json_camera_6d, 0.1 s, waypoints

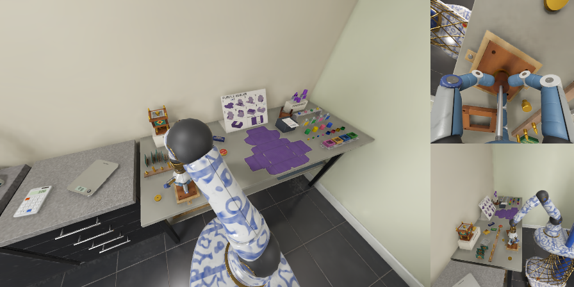R -163 230 779, -1 73 68, -35 -64 68, 26, tips 0 -23 132, 17 9 133, -18 9 132. Base. Camera 759, 0 -71 -70
{"arm": {"position": [-0.163, 0.230, 0.779], "rotation": [-0.937, 0.231, -0.261, -0.348, -0.641, 0.684], "gripper": 0.026, "thumb": [0.000, -0.023, 0.132], "index": [0.017, 0.009, 0.133], "middle": [-0.018, 0.009, 0.132]}, "base": [0.000, 0.000, 0.000]}

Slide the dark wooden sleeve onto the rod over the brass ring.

{"arm": {"position": [-0.163, 0.226, 0.775], "rotation": [-0.937, 0.238, -0.254, -0.348, -0.647, 0.678], "gripper": 0.032, "thumb": [0.000, -0.026, 0.132], "index": [0.021, 0.011, 0.132], "middle": [-0.020, 0.011, 0.132]}, "base": [0.000, 0.000, 0.000]}
